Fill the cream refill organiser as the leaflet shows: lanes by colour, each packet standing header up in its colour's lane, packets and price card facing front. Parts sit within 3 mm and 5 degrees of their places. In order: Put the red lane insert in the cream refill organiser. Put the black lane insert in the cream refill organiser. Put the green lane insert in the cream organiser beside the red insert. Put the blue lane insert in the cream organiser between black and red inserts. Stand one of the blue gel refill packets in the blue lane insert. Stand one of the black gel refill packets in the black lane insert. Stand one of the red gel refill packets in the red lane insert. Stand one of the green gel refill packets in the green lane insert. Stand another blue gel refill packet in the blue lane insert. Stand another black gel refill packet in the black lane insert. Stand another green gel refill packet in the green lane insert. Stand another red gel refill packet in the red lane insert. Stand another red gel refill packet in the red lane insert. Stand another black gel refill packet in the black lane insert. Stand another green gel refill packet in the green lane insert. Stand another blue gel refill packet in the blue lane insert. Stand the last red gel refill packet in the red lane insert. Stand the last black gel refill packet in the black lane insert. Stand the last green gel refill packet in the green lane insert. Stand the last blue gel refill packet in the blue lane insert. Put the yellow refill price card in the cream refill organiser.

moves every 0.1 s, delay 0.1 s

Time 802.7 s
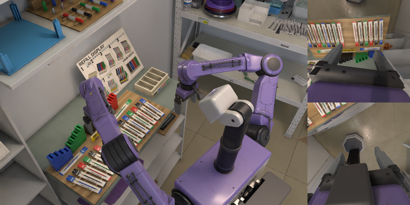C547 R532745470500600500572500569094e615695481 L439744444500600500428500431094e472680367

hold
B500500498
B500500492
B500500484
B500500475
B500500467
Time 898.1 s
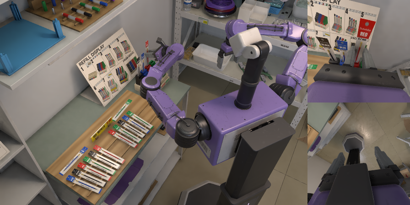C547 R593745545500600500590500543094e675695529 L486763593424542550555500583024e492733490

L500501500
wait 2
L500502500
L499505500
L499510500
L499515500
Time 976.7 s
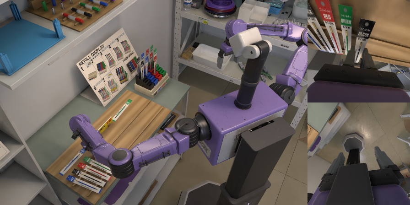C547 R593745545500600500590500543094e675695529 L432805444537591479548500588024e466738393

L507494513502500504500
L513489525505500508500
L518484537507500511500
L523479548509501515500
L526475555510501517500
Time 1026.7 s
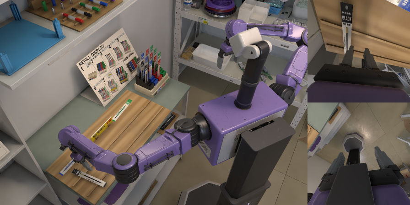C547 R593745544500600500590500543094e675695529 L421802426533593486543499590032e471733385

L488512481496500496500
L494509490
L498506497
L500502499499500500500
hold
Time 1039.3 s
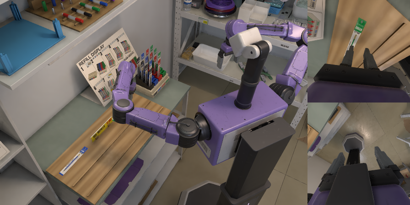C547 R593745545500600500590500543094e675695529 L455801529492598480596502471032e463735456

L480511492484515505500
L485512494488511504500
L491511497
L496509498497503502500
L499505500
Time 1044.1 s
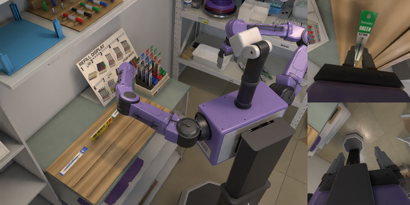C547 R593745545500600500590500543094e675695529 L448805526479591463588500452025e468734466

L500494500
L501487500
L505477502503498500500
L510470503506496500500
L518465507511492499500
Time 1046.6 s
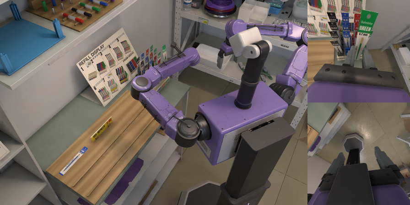C547 R593745545500600500590500543094e675695529 L514761573442557558572502570025e482725481

L500520539510490508500
L486524530506494505500
L479524522503497503500
L480520514
L486513508
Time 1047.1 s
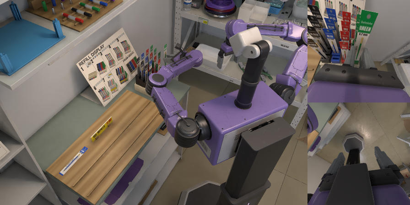C547 R593745545500600500590500543094e675695529 L512770589430543556562500578025e499732493

L492507504500500500500
hold
L498501500
hold
hold
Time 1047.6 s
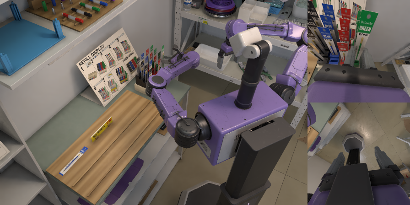C547 R593745545500600500590500543094e675695529 L509773591430543556562500578025e499735493

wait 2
L500501500
L500502500
L500504500
L500506500
L500508500
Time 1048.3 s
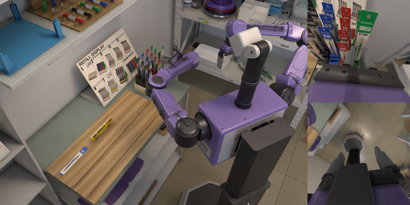C547 R593745545500600500590500543094e675695529 L509773591430543556562500578025e499736493

L500508499
L500507499
L500505500
hold
hold
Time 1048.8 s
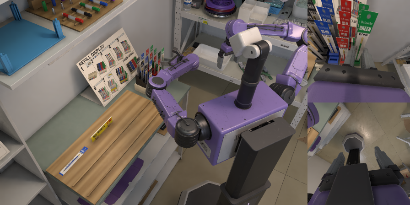C547 R593745545500600500590500543094e675695529 L509777591430543556562500578025e499737494

hold
L500502500
L499505500
L499510500
L499515500
L500521500
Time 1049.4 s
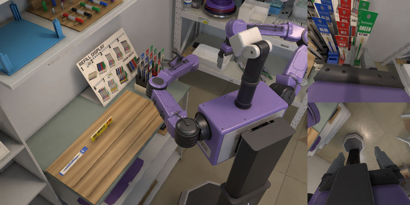C547 R593745545500600500590500543094e675695529 L509779591430543556562500578025e499738494

L500523500
L500521500
L500517500
L500512499
L500507499500500500507
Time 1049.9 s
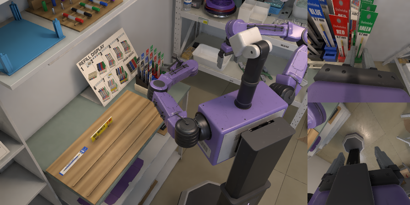C547 R593745545500600500590500543094e675695529 L509788591429543556562500578025e500744494

L500503500
hold
L500500500
hold
hold
L503499498
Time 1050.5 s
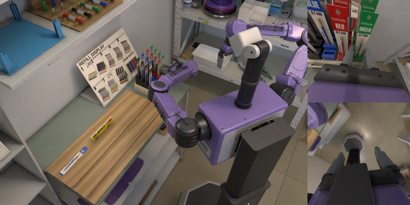C547 R593745545500600500590500543094e675695529 L509790591429543556562500578032e501745494

L506498496
L512495492
L515489490501499501500
L516477490501499502500
L513464492502498503500
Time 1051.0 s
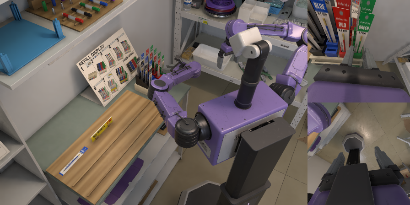C547 R593745545500600500590500543094e675695529 L513787588429542556562500579032e501743494

L504451497503498504500
L494444503504497505500
L482445510504496506500
L475453516505495507500
L474467517505496507500
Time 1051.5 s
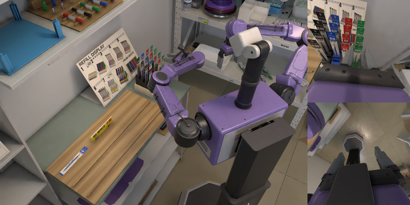C547 R593745544500600500590500543094e675695529 L512764589424534555558500581032e502730495

L478481515504497506500
L485493509
L492501505501499502500
hold
hold
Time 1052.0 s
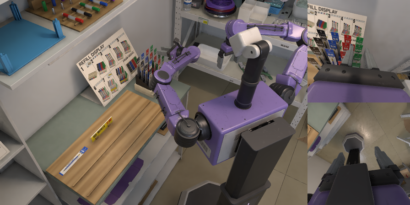C547 R593745545500600500590500543094e675695529 L504758594419526553555500583032e504729495

L500501500
hold
hold
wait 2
L502499498
L505498495
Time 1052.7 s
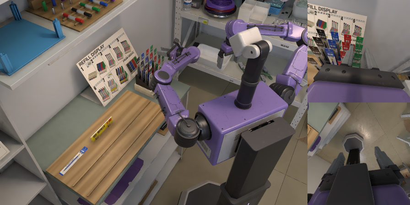C547 R593745545500600500590500543094e675695529 L504759594419526553555500583032e504729495

L506497488499502499500
L505498481498503498500e481492490
L500501470495506495500e466492482
L493506460493509492500
L484511451490512490500
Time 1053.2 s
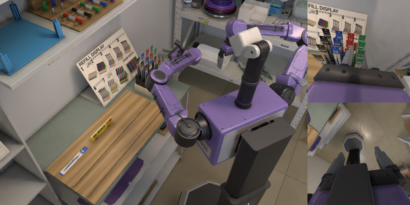C547 R593745545500600500590500543094e675695529 L506758588422529556559501581032e497727492

L478514445488514488500
L475517442487515487500
L475517440487515487500
L475518439486515488500
L475517439485515488500
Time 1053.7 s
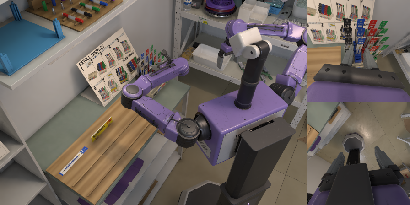C547 R592745545500600500590500543094e675695529 L497765562444553564576502565032e469728467

L475517439484515489500
L474516439484516491500
L475517438483516492500
L474517438483516492500
L474516438483516492500
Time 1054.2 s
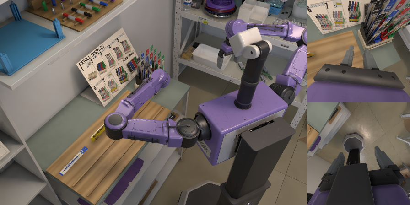C547 R592745545500600500590500543094e675695529 L485773534469575559590502544032e457734430

L472516439483516493500
L469516441482515494500
L464517445482515495500
L458517449482515497500
L453518452482515498500
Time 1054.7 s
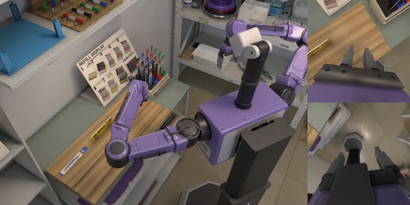C547 R593745544500600500590500543094e675695529 L471780506490591541598502520032e462737401

L449518454482515499500
L448518455482515499500
L447517455482515500500
L447516455482515501500
L446516455482515502500
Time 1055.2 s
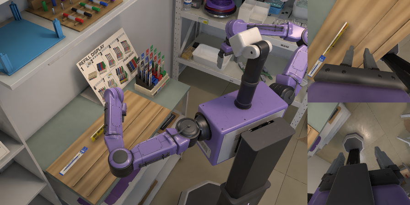C547 R593745545500600500590500543094e675695529 L448788484499599515600502495032e465738394

L446516456483514503500
L445516456483514504500
L445516456483515506500
L445516455483515506500
L445515456483515507500
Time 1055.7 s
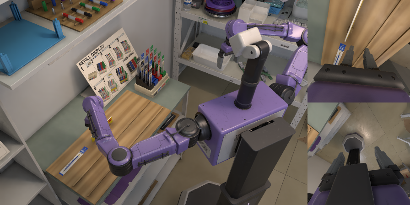C547 R593745545500600500590500543094e675695529 L422796464495599489596502471032e464738396

L446516458484514507500
L450517461485514507500
L459517468488511505500
L469516476491508504500
L481513486494505503500
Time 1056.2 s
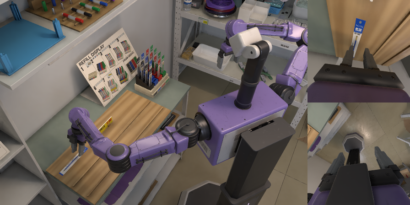C547 R592745545500600500590500543094e675695529 L399804445482593468587500450032e463739400

L491509493
L497505498
L499503499
hold
hold
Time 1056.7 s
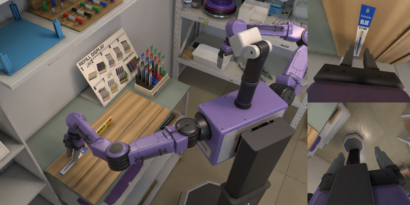C547 R593745545500600500590500543094e675695529 L394808442478591464585500447032e462739401

hold
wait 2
L500501500
L499503501
L499505501500501500500
L499506501
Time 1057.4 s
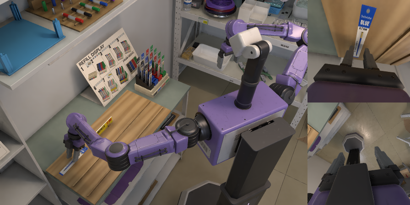C547 R593745544500600500590500543094e675695529 L394809442478591465585500447032e462739402

L500506500
L500505500
L500505500
L500504500
L501504500
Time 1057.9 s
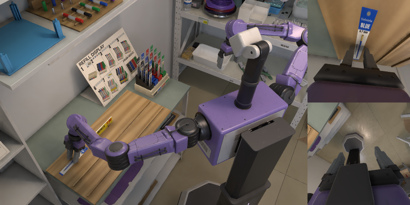C547 R593745545500600500590500543094e675695529 L393811442477591465584500446032e462739402

L501504500
L500504500
L500504500
L500500500
hold
